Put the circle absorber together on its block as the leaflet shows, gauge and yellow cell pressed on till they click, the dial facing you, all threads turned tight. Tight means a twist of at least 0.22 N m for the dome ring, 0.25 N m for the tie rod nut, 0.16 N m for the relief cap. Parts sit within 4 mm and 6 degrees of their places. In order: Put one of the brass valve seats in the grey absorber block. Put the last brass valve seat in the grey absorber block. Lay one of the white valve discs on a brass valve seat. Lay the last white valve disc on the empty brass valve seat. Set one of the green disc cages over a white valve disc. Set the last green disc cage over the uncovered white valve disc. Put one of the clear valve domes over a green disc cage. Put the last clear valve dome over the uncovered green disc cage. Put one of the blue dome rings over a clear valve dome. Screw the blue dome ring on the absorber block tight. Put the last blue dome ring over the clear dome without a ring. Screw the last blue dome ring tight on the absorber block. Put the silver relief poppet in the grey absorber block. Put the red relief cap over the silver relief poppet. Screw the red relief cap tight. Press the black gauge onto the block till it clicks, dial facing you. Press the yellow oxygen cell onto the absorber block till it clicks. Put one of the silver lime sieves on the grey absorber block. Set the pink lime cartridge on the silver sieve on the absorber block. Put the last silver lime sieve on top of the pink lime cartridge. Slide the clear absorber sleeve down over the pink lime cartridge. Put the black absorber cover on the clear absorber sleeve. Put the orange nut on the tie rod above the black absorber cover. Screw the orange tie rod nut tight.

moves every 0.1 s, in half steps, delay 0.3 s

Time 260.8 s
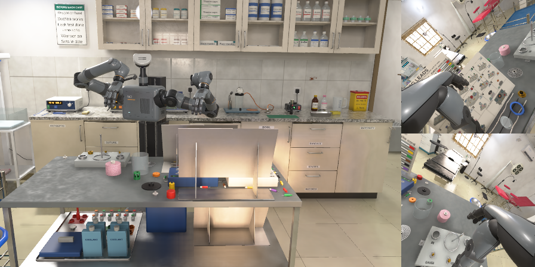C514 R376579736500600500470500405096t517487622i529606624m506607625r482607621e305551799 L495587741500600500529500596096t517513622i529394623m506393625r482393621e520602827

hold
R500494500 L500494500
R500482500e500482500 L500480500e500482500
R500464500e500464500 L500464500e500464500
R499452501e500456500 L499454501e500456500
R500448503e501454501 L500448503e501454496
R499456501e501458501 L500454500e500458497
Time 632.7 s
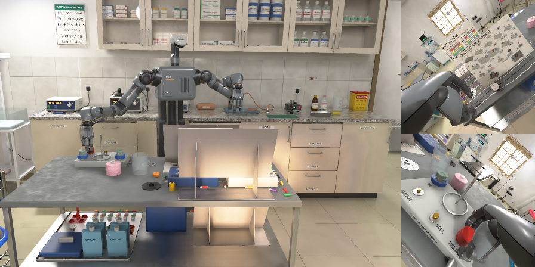C514 R333648735498600501530502405045t516516623i526578625m506578624r487540567e354604841 L558593783502600500498500600012t517473623i525434625m506456575r487460567e569586887

R499496499500414497500t500503500i500501500m500495500
R497494500499450499500t500499500i500499500m500499500
R500496500500488500500t501504499i500497499m500499499r500500499
R500496503500504500500t501509498i500494499m500497498r500500497
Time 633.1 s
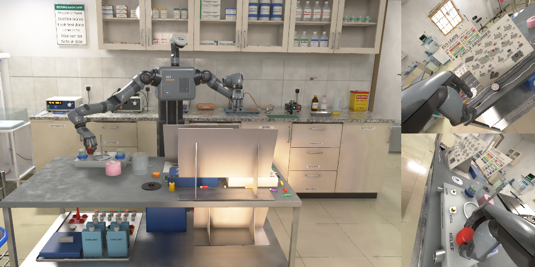C514 R332648735499600501585501447036t517520623i526573625m506572625r487540567e348592826 L558593783502600500498500600012t517473623i525434625m506456575r487460567e569586887

R500498503500514500500t501509499i500496499m500497499
R500500500500544500500i500495499m500496499r500500497
R500498500500578500500t501509499i500494499m500495499r500500497e500550581
R500498503500594500500t501510498r500500497
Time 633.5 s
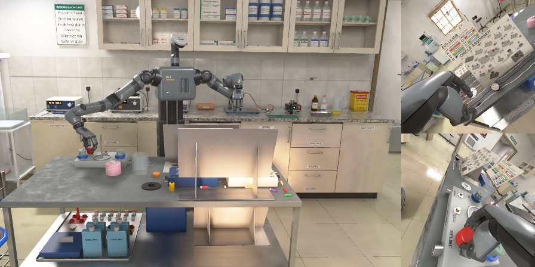C514 R332647735499600500589501455034t516522623i526572624m506572624r487540564e349589820 L558593783502600500498500600012t517473623i525434625m506456575r487460567e569586887

R500500503500596500500t501511498i500494499m500495499r500500497
R501500501500596500500m500494498r500500497e533548563
R500500500499596501500i499493499
R500500500499596501500r500501498
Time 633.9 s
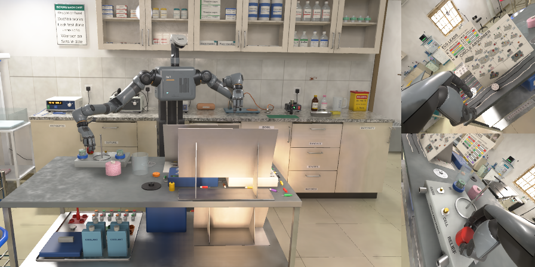C514 R332647735499600502544502410033t516523623i526573624m506572624r487540561e350599838 L558593783502600500498500600012t517473623i525434625m506456575r487460567e569586887

R501498499499596501500e569550502
R501498499499594501500
R501500499500594503500r500501499
R501500499500596503500
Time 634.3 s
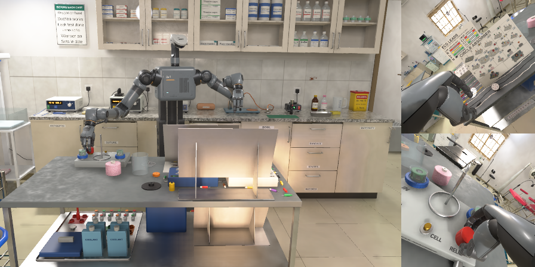C514 R333647735500600501472501404033t516523623i526572625m506571624r487541558e362610843 L558593783502600500498500600012t517473623i525434625m506456575r487460567e569586887

R500498500501596501500
R499498499501596501500
R499500499501596501500
R500498500501596501500
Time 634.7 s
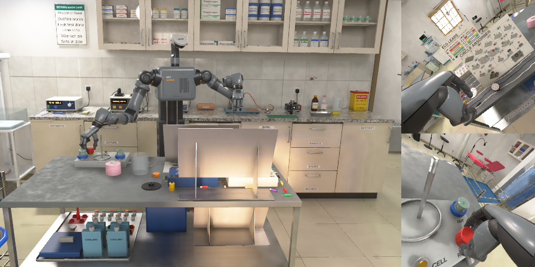C514 R333647735500600500416500446033t516522623i526572625m506571624r487542557e378616834 L558593783502600500498500600012t517473623i525434625m506456575r487460567e569586887

R500498500501594501500
R499500499501594501500e517452408
R499498499501596501500
R499498499503594500500t503512498i500495499m500496499r500501499
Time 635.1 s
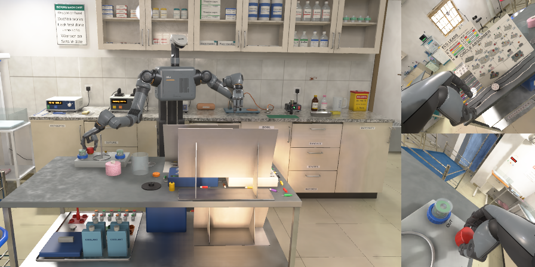C514 R333647735500600500401500516033t516522623i526571625m506570624r487542557e387612816 L558593783502600500498500600012t517473623i525434625m506456575r487460567e569586887

R499498499501586499500
R500498500500554500500
hold
R500498500500502500500
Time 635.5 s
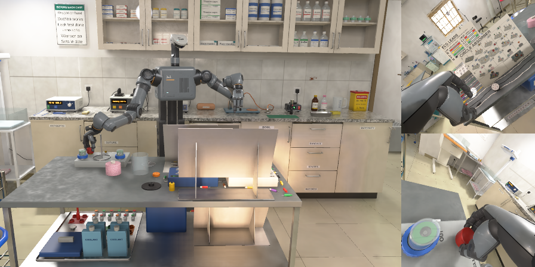C514 R333647735500600500435500576033t516522623i526571625m506571624r486543556e388596796 L558593783502600500498500600012t517473623i525434625m506456575r487460567e569586887

hold
Rt502509498i500496499m500496499
R497498500500498500500t500503500i500499500m500499500
R497498500500496500500t500499500i500501500m500501500
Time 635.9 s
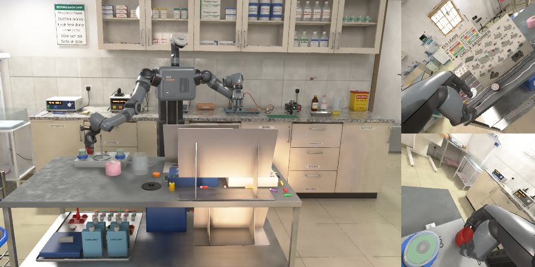C514 R333647735499600500442499581033t516522623i526572625m506571624r486543556e388594794 L558593783502600500498500600012t517473623i525434625m506456575r487460567e569586887

R500498500500494500500t500499500i500501500m500501500
R500500500500492500500t500498500i500502500m500502500
R500502500500492500500t500498500i500503500m500502500
R500500500500488500500t500495500i500504500m500505500r500499502
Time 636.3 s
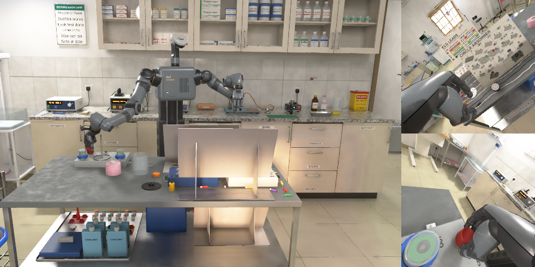C514 R333647735499600500440499580036t516520624i526573625m506572625r486543556e388595794 L558593783502600500498500600012t517473623i525434625m506456575r487460567e569586887

R500500500501458499500t501496500r500499505
R500500500500426500500i500502500r500499505
R501502504500410500500r500499505
R501500504500408500500r500499505
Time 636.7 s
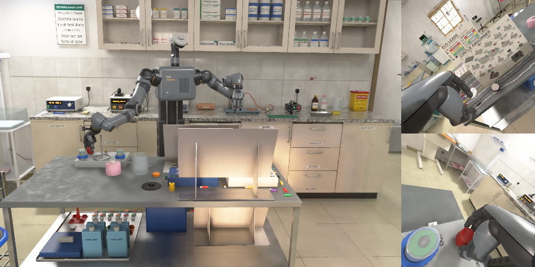C514 R333647734500600501427499568044t516516624i526577625m506577625r487542558e389599799 L558593783502600500498500600012t517473623i525434625m506456575r487460567e569586887

R501500501500410500500r500499505
R500500500500410500500e468534587
R499500501499408499500
R499500501499408499500
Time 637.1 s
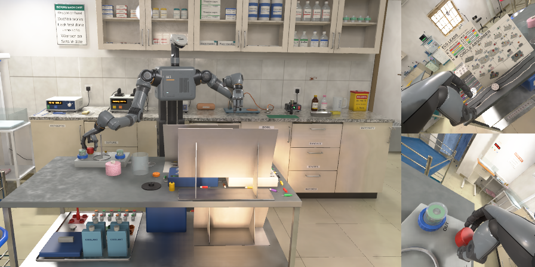C514 R333647735499600501400499506046t517515624i526577625m506578625r487541565e386612818 L558593783502600500498500600012t517473623i525434625m506456575r487460567e569586887

R499500501499408499500
R499500501499408499500
R497500500499410499500
R497500500500410497500t500503500i500497500m500497500
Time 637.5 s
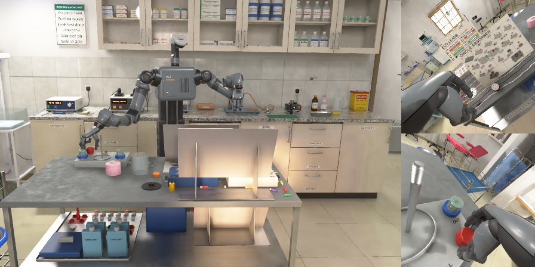C514 R333648735499600501420500440046t517515624i526577625m506578625r487541566e377616835 L558593783502600500498500600012t517473623i525434625m506456575r487460567e569586887

R497498500500410497500t500505500i500495500m500495500
R497498500499410499500t500505500m500495500
R494498500499408499500t500505500i500495500m500495500
R494498500500416497500t500504500i500499500m500499500
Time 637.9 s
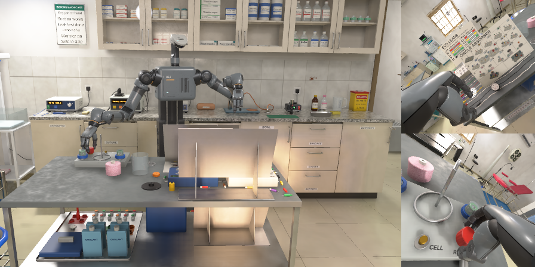C514 R333648735499600501478501403041t517517624i526575625m506575625r487541566e363610843 L558593783501600500498500600012t517473623i525434625m506456575r487460567e569586887

R497498500500450497500t500504500m500501500
R500498500500488497500t500500499i500498500m500499500
R500496500500504497500t500505499i500495499m500496499r500500499
R500498500500514497500t501510498i499493499m500493498r500500497
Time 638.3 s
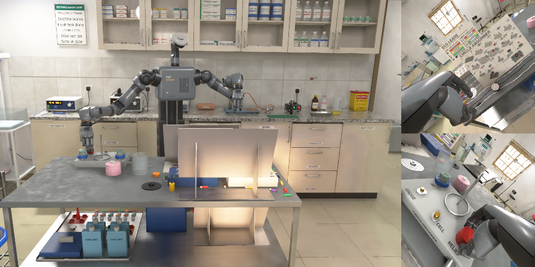C514 R332648735498600501534501406036t517521624i526574625m506573625r487541566e352601840 L557593783502600500498500600012t517473623i525434625m506456575r487460567e569586887

R500500500500546500500t501513498i499492499m500493498
R500498500501578501500r500500497
R500498500500594500500t501513498r500500497e564550511
R500500500499598501500m500493498
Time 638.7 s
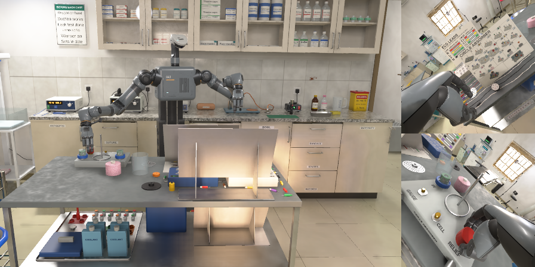C514 R333648735499600501518501402033t517522623i526572625m506571624r487541564e354603842 L558593783502600500498500600012t517473623i525434625m506456575r487460567e569586887

R500500500499598501500i499492498r500500497
R500500500501598501500
R499500499501598501500r500501497
R499500499501598501500
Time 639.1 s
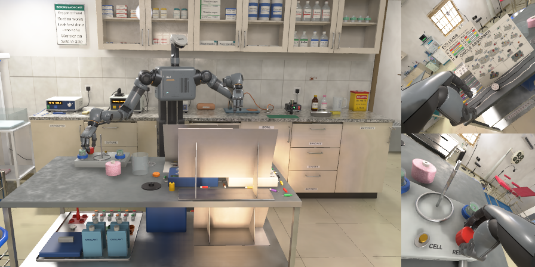C514 R333648735500600500448500414033t516523623i526572625m506571625r487541561e368613841 L558593783502600500498500600012t517473623i525434625m506456575r487460567e569586887

R500498500501598501500
R500498500501598501500t502513497m500494498r500501498
R500500500501598501500
R499498501501598501500e522458408
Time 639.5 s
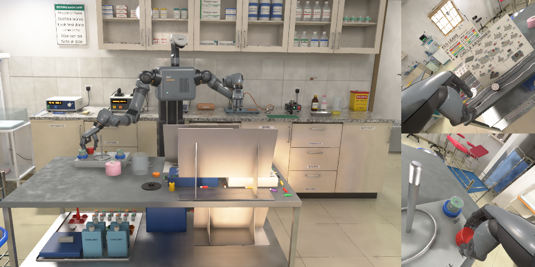C514 R333648735501600500404501471033t516522624i526571625m506571625r487542558e382615827 L558593783502600500498500600012t517473623i525434625m506456575r487460567e569586887

R499498501501596501500
R499498499503598500500
R499498499503596500500
R499498499501588501500
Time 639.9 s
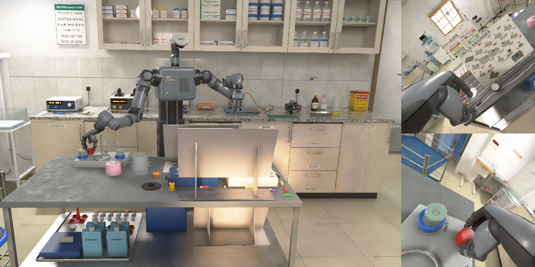C514 R333648735500600500406500535033t516522623i526571625m506571624r486542556e387610813 L558593783502600500498500600012t517473623i525434625m506456575r487460567e569586887

R500498500501556501500
hold
hold
hold
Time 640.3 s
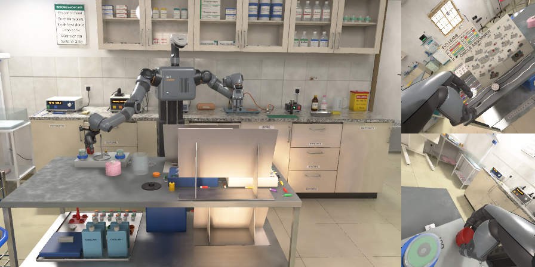C514 R333648735499600501451499587033t516522623i526571625m506571624r486542556e387590791 L558593783502600500498500600012t517473623i525434625m506456575r487460567e569586887

Rt504513498i499494499
hold
R499496501
hold
hold
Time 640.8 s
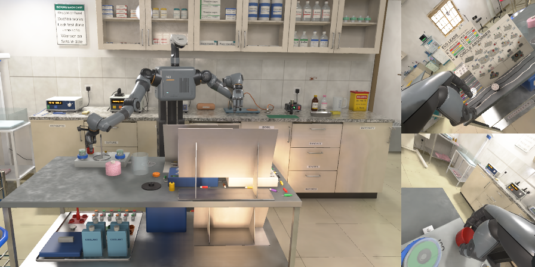C514 R333648735500600501452499588033t516522623i526571625m506571624r486542556e387589790 L558593783502600500498500600012t517473623i525434625m506456575r487460567e569586887

R499498501500498500500t501507499i500496499m500497499
R499498501500496500500t500499500i500499500m500499500
R500496500500494500500i500501500m500501500
R500498500500492500500t500499500i500502500m500502500
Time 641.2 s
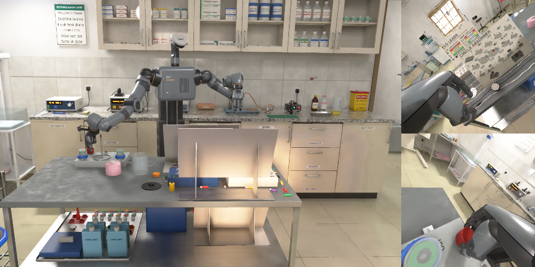C514 R333648735500600501451499587033t517522624i526572625m506571624r486542556e387590791 L558593783502600500498500600012t517473623i525434625m506456575r487460567e569586887

R500500500500494500500t500499500i500503500m500503500
R500500500500488500500t500498500i500503500m500503500
R500500500500454500500t500495500i500505500m500505500r500499504
R501502501500420500500t500496500i500503500r500498506
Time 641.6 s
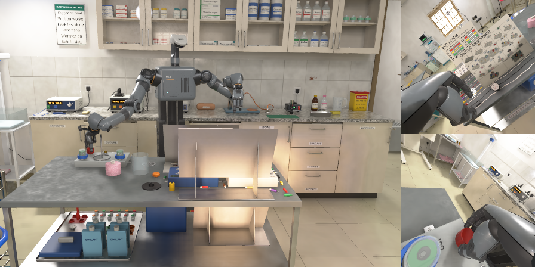C514 R333647735500600501447499585037t517520624i526573625m506573625r486542556e387591792 L558593783502600500498500600012t517473623i525434625m506456575r487460567e569586887

R501502504500406500500m500502500r500498508
R501498504500404500500
R501500501500404500500r500500504e476554596
R500502500500402500500
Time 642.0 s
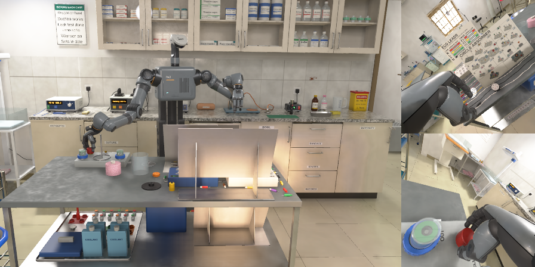C514 R333647735500600501412499548046t517516624i526578625m506578625r487540562e389605806 L558593783502600500498500600012t517473623i525434625m506456575r487460567e569586887

R499502501499402499500
R499500501500404497500r500500501
R500498500499404499500
R500500500499404499500e440494567
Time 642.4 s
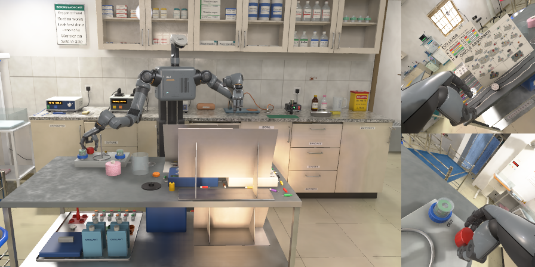C514 R333648735499600501403499476046t517515624i526578625m506578625r487540566e383615826 L558593783502600500498500600012t517473623i525434625m506456575r487460567e569586887

R499500501499404499500
R497500500500402497500t500503500i500496500m500497500
R494498500500404497500t500505500i499494500m500495500
R496498499499402499500t500505500m500495500
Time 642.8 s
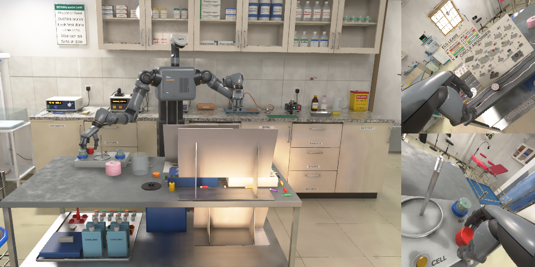C514 R333648735499600501445500416046t517515624i526578625m506578625r487540567e370614840 L558593783501600500498500600012t517473623i525434625m506456575r487460567e569586887

R497498500500402497500t500505500i500499500m500495500
R497498500499410496500t500505500m500494500e450450468
R497496500499448496500t500505500m500500499
R499496499500488497500t500501499i500497499m500498499
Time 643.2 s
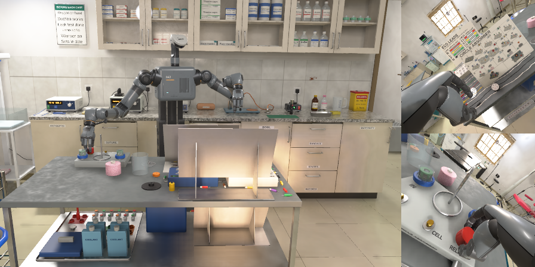C514 R333648735498600501508502400038t517520624i526574625m506573625r487540567e358607843 L558593783502600500498500600012t517473623i525434625m506456575r487460567e569586887

R500496500501504499500t500506499i500495499m500496499r500500499
R500498500499512499500t501511498i499493499m500493499r500500497
R500498500500546500500t501510498i500494499m500494498
R501498501500580500500r500500497
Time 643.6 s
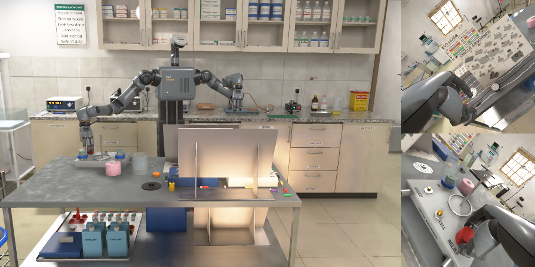C514 R332648735499600501538501407035t517522624i526573625m506572625r487540567e351600839 L558593783502600500498500600012t517473623i525434625m506456575r487460567e569586887

R501498501500594500500t501510498r500500497e559550518
R500498500499596501500t501512498i500494499m500494498r500500497
R501498499499596501500t501512498i499493499m500493498r500500497
R500498500501596501500t502513497m500493498r500500497
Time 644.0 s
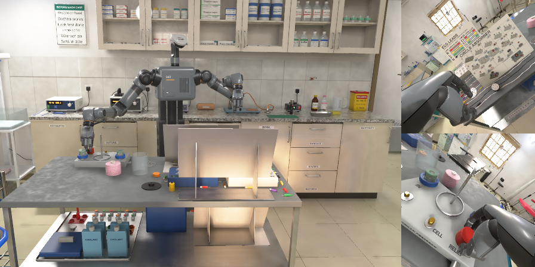C514 R333648735500600501488501401033t517523623i526573625m506572625r487540563e359608844 L558593783502600500498500600012t517473623i525434625m506456575r487460567e569586887

R499498499501598501500i499493499
R499498499500598503500r500501498
R499498499500598503500r500501498
R499498499501598501500
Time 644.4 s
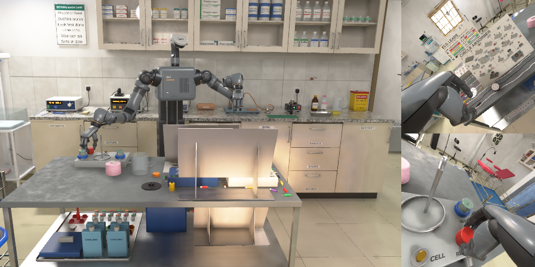C514 R333648735501600501431501428033t517523624i526573625m506571624r487540559e371614840 L558593783502600500498500600012t517473623i525434625m506456575r487460567e569586887

R499498499501598501500e534472411
R499498499501596501500t502514497r500501499
R499498499503596500500
R499498499503598500500
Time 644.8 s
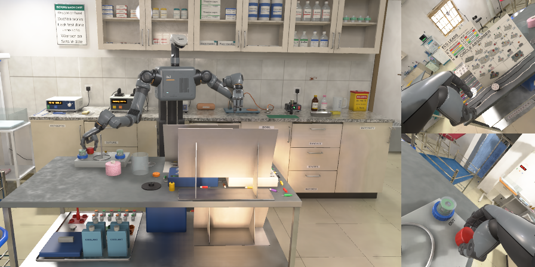C514 R333648735500600500400500503033t516522623i526572625m506571624r487541557e385613820 L558593783502600500498500600012t517473623i525434625m506456575r487460567e569586887

R497498500501598501500
R497498500501590501500
R500496500501556499500
hold
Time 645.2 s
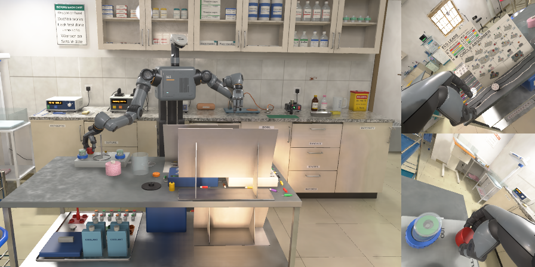C514 R333648735499600500428500569033t516522623i526571625m506571624r486542556e389599799 L558593783502600500498500600012t517473623i525434625m506456575r487460567e569586887

hold
Rt503513498i500495499r500501500
R499498501t502510498i500496499m500495499
R499498501500498500500t500503500i500498500m500498500r500500501
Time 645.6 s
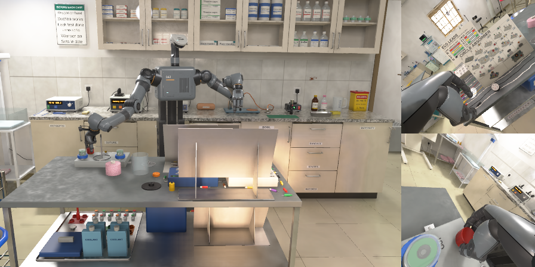C514 R333648735500600501447499585033t516522623i526572625m506571625r486542556e388591792 L558593783502600500498500600012t517473623i525434625m506456575r487460567e569586887

R499498501500496500500t500499500i500501500m500501500r500499500
R499498501500494500500t500499500m500501500
R500498500500494500500t500499500i500502500m500502500
R500500500500494500500t500498500i500503500m500503500
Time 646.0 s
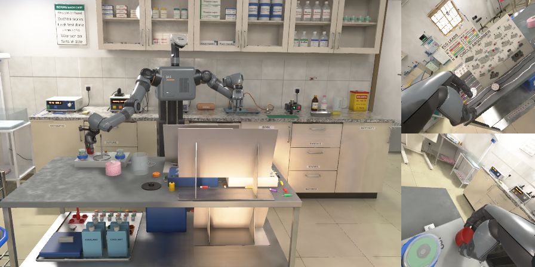C514 R333648735500600501446499584035t516521624i526572625m506571625r486543557e388592792 L558593783502600500498500600012t517473623i525434625m506456575r487460567e569586887

R500500500500486500500t500495500i500505500m500506500r500500502
R500500500500454500500t500496500r500499505
R500500500500422500500t501498500m500503500r500499505
R501502504500406500500r500499505
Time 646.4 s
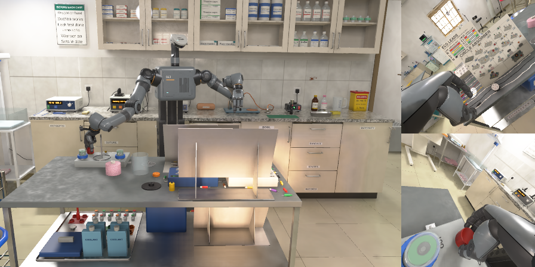C514 R333647735500600501440499580041t516518624i526576625m506575625r487542557e388594794 L558593783502600500498500600012t517473623i525434625m506456575r487460567e569586887

R501500504500402500500r500499505e483566600
R500500503500404500500r500499505
R500500500499404499500
R500502500499402499500
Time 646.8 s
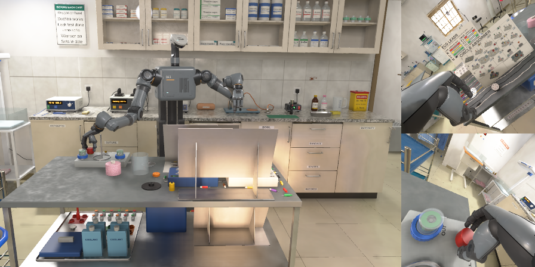C514 R333648735499600501403499525046t517516624i526578625m506578625r487541563e387610813 L558593783501600500498500600012t517473623i525434625m506456575r487460567e569586887

R499500501500402500500
R499500501500402500500e444502574
R499500501499402499500
R499500501499404496500
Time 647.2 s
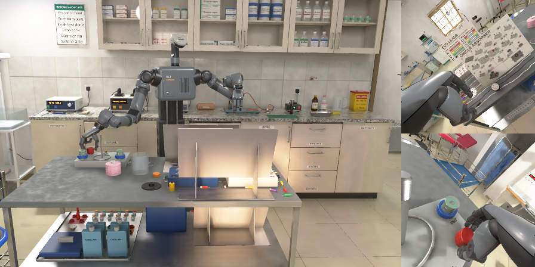C514 R333648735499600501412500453046t517516624i526578625m506578625r487540567e380616831 L558593783502600500498500600012t517473623i525434625m506456575r487460567e569586887

R497500500500406497500t500503500i500497500m500496500
R496500499499404499500t500505500i499495500m500494500
R497498500500404497500t500505500i499494500
R497498500500402497500t500505500i499494500m500494500
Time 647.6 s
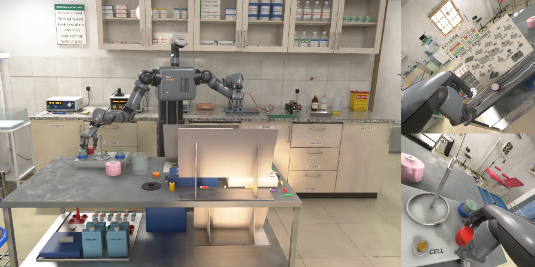C514 R333648735498600502467501406045t517516624i526578625m506577625r487540567e365611843 L558593783502600500498500600012t517473623i525434625m506456575r487460567e569586887

R496498499499410496500t500504500i500499500m500499500e452452460
R497496500499448496500t500504500
Rt500503499i500496499m500497499
R500498500501504499500t500508498i499493499m500494498r500501498
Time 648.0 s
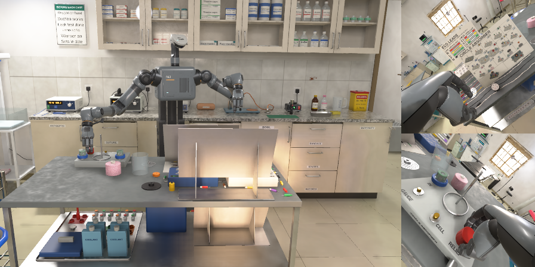C514 R332648735498600501538501408035t517521624i526573625m506572625r487540567e351600840 L558593783502600500498500600012t517473623i525434625m506456575r487460567e569586887

R500498500501514499500t501512497i499490498m500491497r500500497
R500498500500546500500
R499498501500580500500t501513497r500500497
R499498501500594500500r500500497
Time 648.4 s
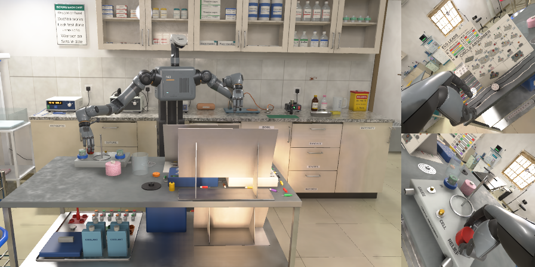C514 R333648735499600501540501408033t516522623i526572625m506572625r487541565e351600839 L558593783502600500498500600012t517473623i525434625m506456575r487460567e569586887

R500498500499596501500m500493498r500500497e568550504
R500498500499596501500
R500498500499596501500r500500497
R500498500501596501500
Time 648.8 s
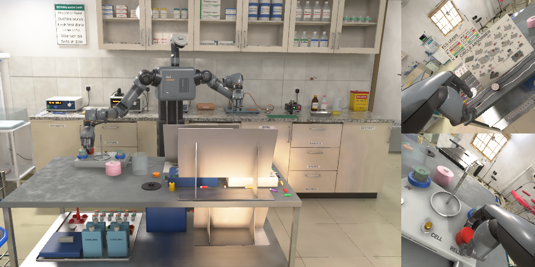C514 R333648735500600501475501403033t516522623i526572625m506571625r487540561e361609844 L558593783502600500498500600012t517473623i525434625m506456575r487460567e569586887

R500498500501598501500
R500498500501598501500t502513497r500501498
R499498499501596501500
R499498499501596501500e534476414
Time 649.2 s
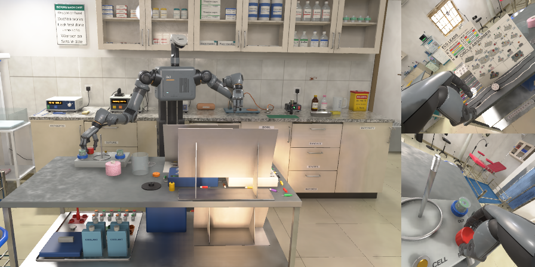C514 R333648735500600500422501438033t516522623i526572625m506571625r487540559e373615838 L558593783502600500498500600012t517473623i525434625m506456575r487460567e569586887

R500498500501596501500r500502499
R499498501503596500500
R497498500503598500500
R499498499501598501500
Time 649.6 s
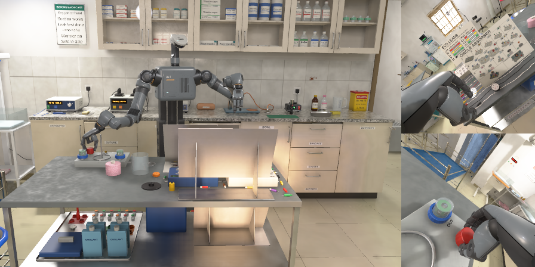C514 R333648735500600500401500516033t516522623i526571625m506570624r487542557e386611816 L558593783502600500498500600012t517473623i525434625m506456575r487460567e569586887

R500496500500588500500
R500496500500554500500
R500496500500518500500
hold
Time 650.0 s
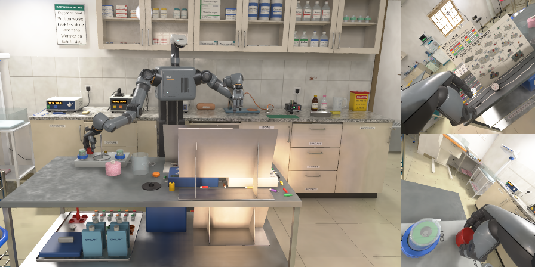C514 R333648735500600500436499577033t516522623i526571625m506570625r486543556e388596796 L558593783502600500498500600012t517473623i525434625m506456575r487460567e569586887

R500496500500500500500
Rt503512498i500495499m500495499
Rt503510499i500496499m500496499
hold
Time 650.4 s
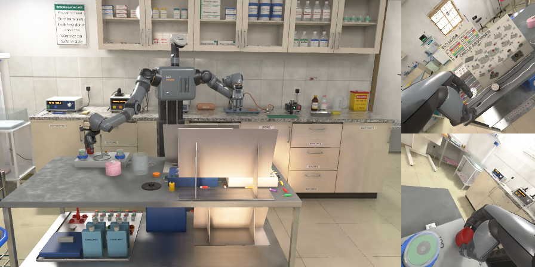C514 R333648735500600501443499582033t516522623i526571625m506570625r486543556e388593793 L558593783502600500498500600012t517473623i525434625m506456575r487460567e569586887

hold
R499498501500498500500t501505499i500497499m500498499
R499498501500494500500t499500500i500499500m500499500
R500498500500494500500t500499500i500501500m500501500
